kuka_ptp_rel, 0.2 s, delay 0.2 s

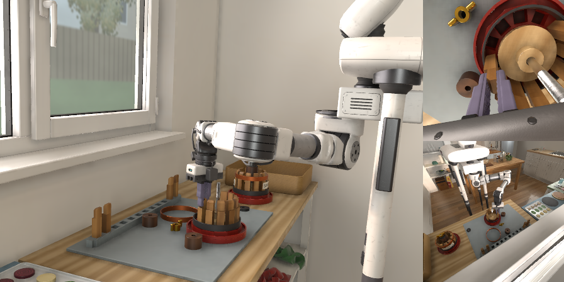R joints -71 97 90 127 85 86 -26, 622 48 124, 0 1 -100, -50 -87 -1, 11. Torso joints 665. Base. Camera 147 1206 494, 36 -92 -14, -93 -37 5

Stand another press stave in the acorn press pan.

GRIP(27.8)
